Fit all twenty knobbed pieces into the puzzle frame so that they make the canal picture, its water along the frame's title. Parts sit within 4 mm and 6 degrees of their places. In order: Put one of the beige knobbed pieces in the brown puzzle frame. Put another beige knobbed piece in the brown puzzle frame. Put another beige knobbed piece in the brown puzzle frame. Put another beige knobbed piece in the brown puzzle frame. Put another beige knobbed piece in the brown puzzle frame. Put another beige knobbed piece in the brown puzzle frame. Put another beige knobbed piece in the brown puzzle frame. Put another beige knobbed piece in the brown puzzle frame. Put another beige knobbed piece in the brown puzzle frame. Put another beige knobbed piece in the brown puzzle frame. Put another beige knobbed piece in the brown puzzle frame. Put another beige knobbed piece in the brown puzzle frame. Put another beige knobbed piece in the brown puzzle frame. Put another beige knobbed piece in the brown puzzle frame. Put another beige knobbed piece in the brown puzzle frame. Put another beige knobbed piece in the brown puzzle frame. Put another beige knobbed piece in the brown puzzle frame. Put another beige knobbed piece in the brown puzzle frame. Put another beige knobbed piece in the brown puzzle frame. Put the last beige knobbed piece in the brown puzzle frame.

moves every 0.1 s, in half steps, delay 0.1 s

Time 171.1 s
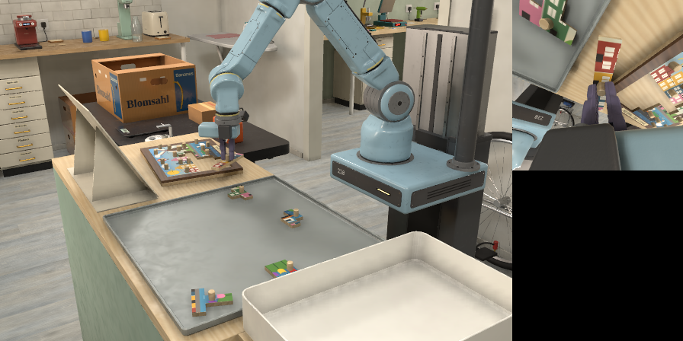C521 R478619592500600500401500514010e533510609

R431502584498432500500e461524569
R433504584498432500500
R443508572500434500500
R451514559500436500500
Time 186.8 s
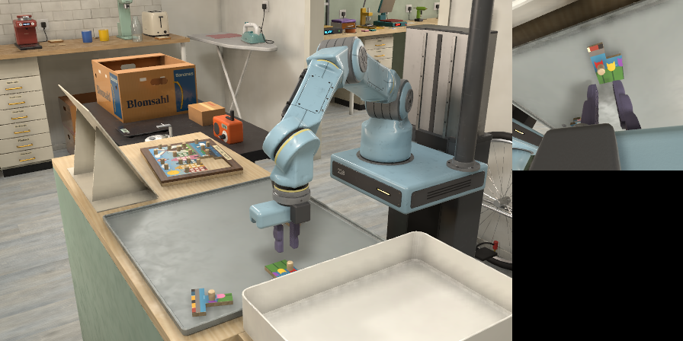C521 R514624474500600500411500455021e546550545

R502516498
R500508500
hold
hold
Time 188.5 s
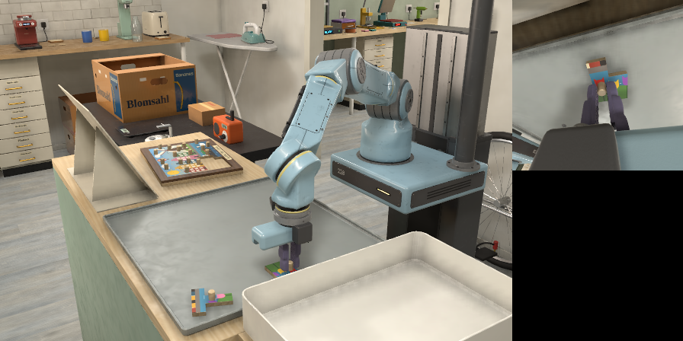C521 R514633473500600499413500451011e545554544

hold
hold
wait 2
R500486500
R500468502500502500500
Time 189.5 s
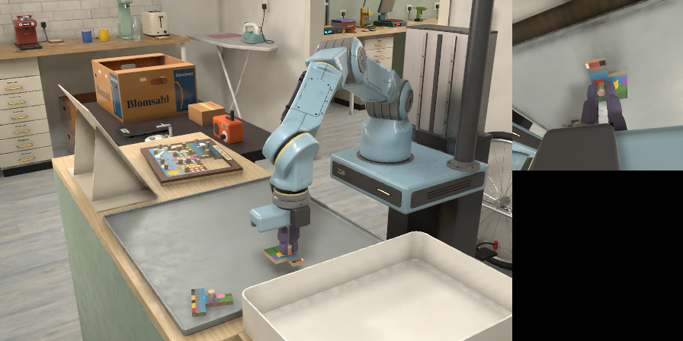C521 R513624476500600500410500456011e545547547

R467482609500536500500
R466494613502538500500
R464500615502538500500
R464500613500538500500
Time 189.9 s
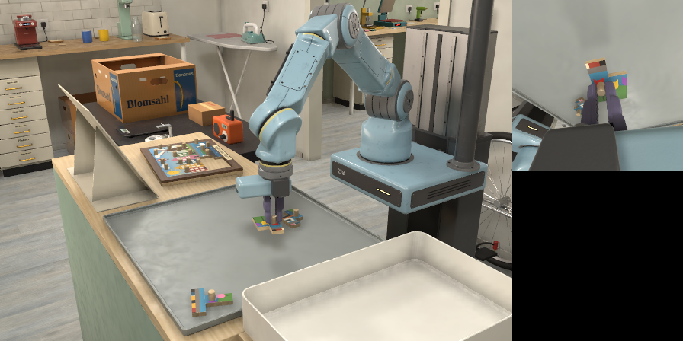C521 R506619498500600500402500480011e543530561

R463500618500538500500
R462498616500538500500
R464500613500538500500
R464500615502538500500
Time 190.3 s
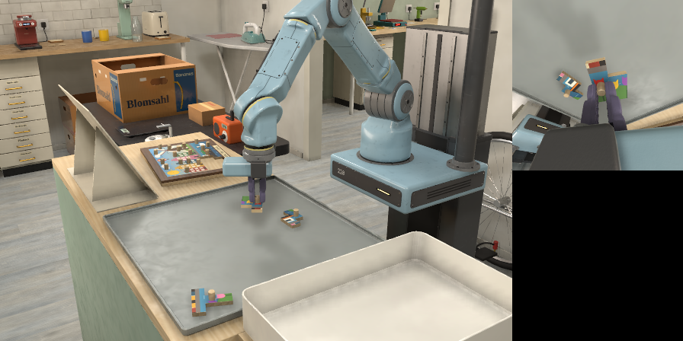C521 R497619526500600499401500512011e540518577

R466500613502536500500
R464500615500538500500
R465498617500538500500e494480548
R463498618500538500500e491484544
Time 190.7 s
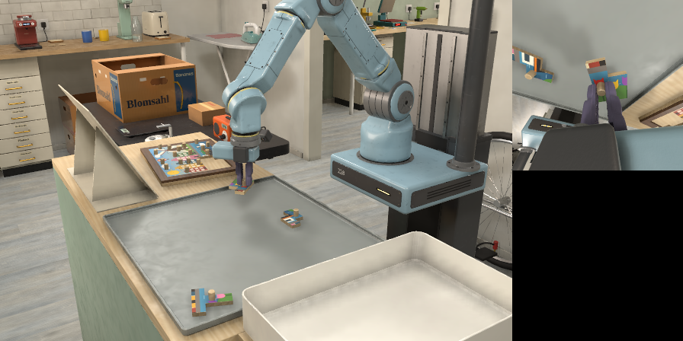C521 R490619552500600500408500540011e538513588

R466500611500538500500
R464500615500538500500
R464500613500538500500
R464500615502538500500
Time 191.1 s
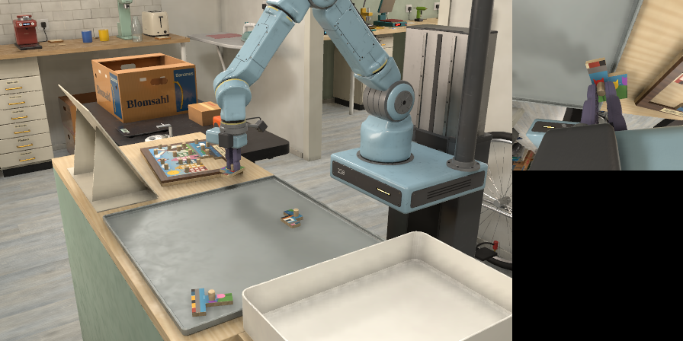C521 R483619573500600500421500562011e536511596

R466502611502538500500
R468502603500538500500
R472508588500536500500
R476514575500536500500
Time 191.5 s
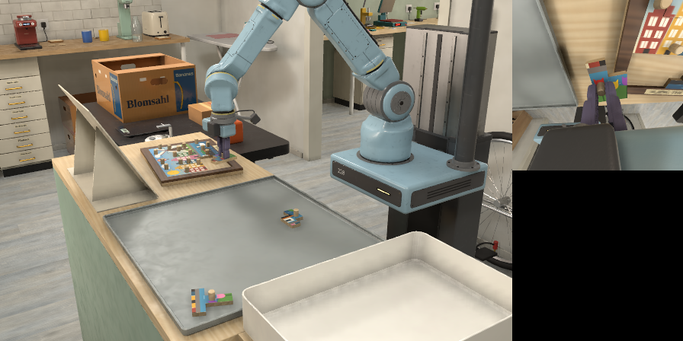C521 R476620597500600500442500581011e532511605

R484522549500530500500
R491528530500520500500
R496528515500510500500
R499524506
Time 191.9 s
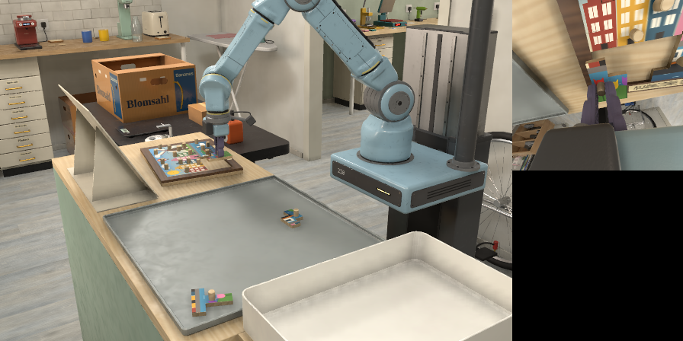C521 R472624609500600500461500592011e527514609

R500516500
R500510498
hold
hold
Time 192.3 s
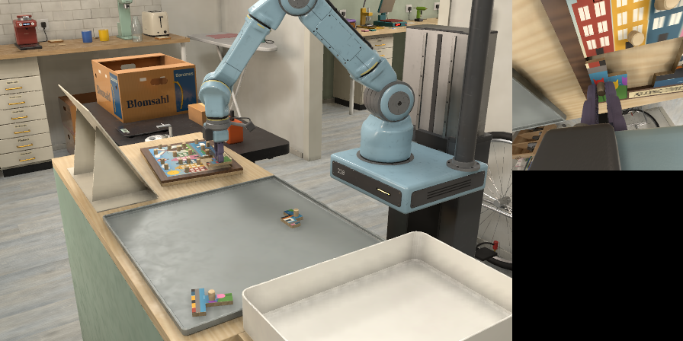C521 R472628610500600500462500593011e525516609

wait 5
R500502500500502500500
R500506500
R500508500
R500506500
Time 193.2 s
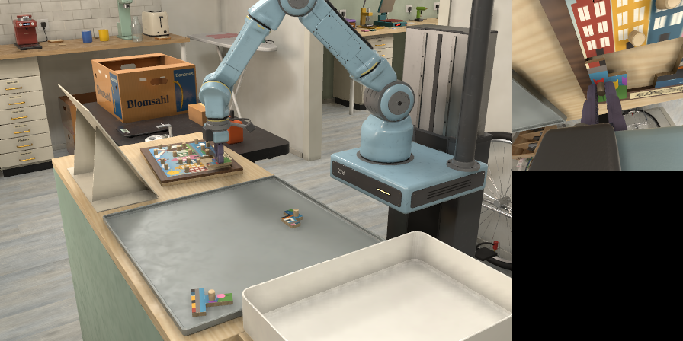C521 R472629609500600500463500593011e525516609

R502506500
R502506500
R500508498
R502508498
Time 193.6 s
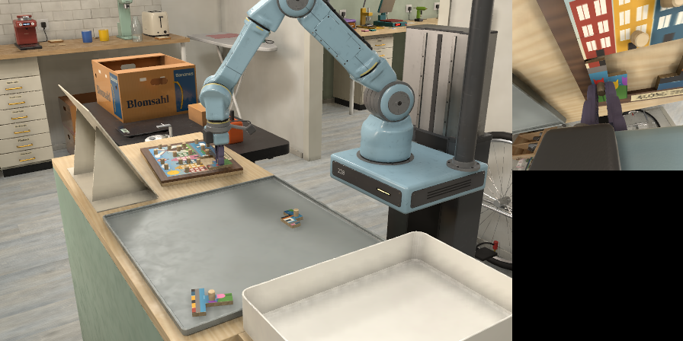C521 R472630609500600500463500593011e524517609

R502508498
hold
R500502498
hold
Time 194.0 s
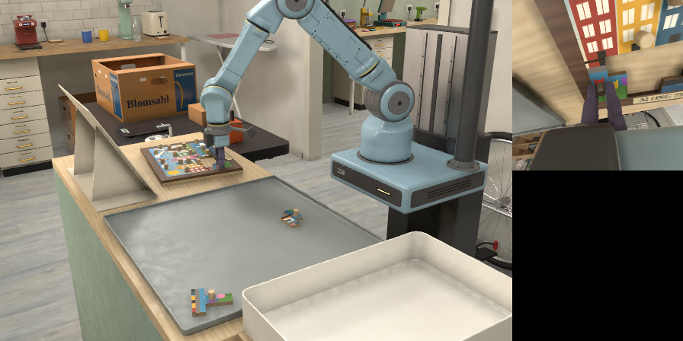C521 R472632609500600500463500593011e523517609

hold
R500502500500500500510
hold
R500500500
hold
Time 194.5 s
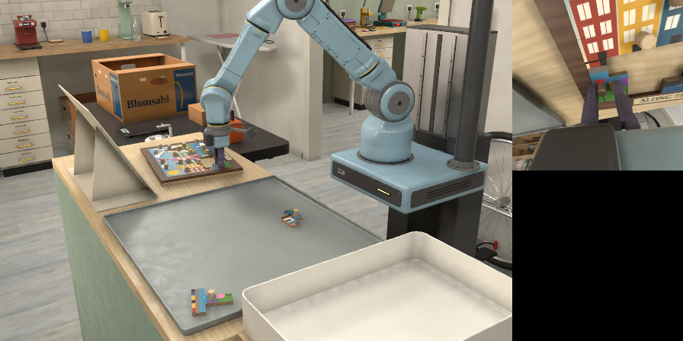C521 R472632609500600500463500593021e523518609

R500492500
R500478498
R500468498
R500466500
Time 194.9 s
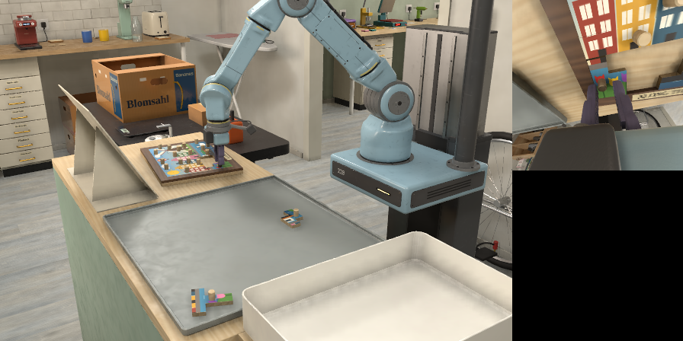C521 R472628609500600500463500593021e526515609

R500468500
R500466502
R500476502
R500488502
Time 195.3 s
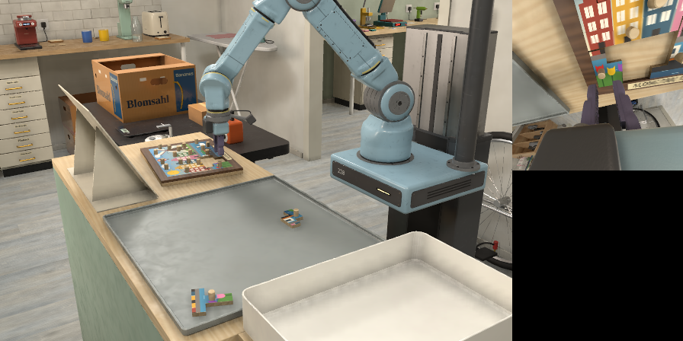C521 R472622609500600500463500593021e529513609

hold
hold
hold
B500506500
B500517500
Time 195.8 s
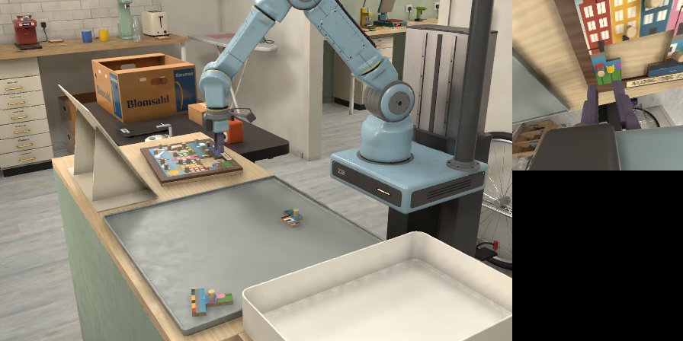C521 R472621609500600500463500593021e530512609

B501530500
B501541500
B500551500
B500556501
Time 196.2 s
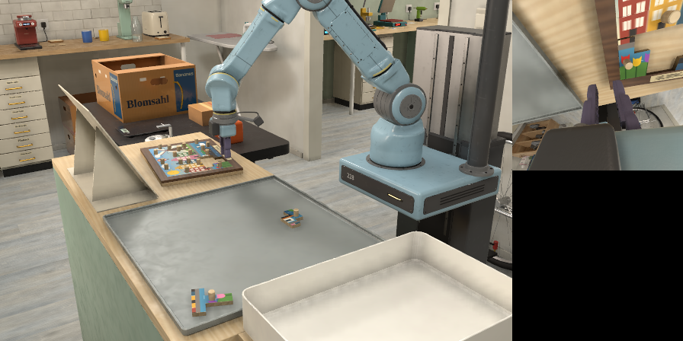C521 R479621597500600500463500593021e535512599

B500561501
B500563500
B501561500
B501558500
